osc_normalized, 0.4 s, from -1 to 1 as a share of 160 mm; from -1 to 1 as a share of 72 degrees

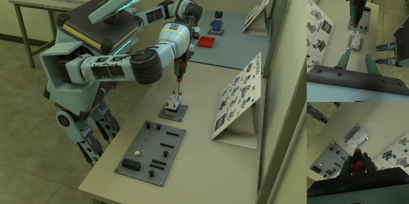R 418 37 238, -1 2 -100, 50 87 2, 33. L 388 205 263, 0 -66 -75, -100 0 0, 46. Base. Camera 694 -1068 856, -28 77 -57, 94 35 1

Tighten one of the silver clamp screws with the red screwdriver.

[0.011, 0.005, -0.002, 0.006, -0.016, 0.698, 0.99, 0.000, 0.000, 0.000, 0.000, 0.000, 0.000, 0.16, 0.000, 0.000, 0.000]
